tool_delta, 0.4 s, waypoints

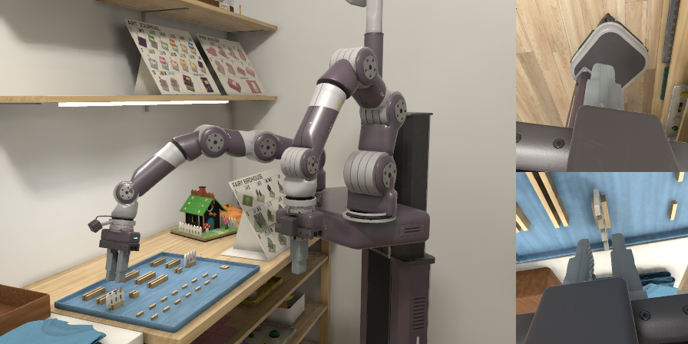R -378 464 1321, -11 97 -23, 91 0 -41, 21. L 86 357 1075, 0 100 0, -75 0 66, 0. Base. Camera 550, 0 14 99, 100 1 0

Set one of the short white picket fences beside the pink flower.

R506501544499500500500 L500500500500500500500 B500500500
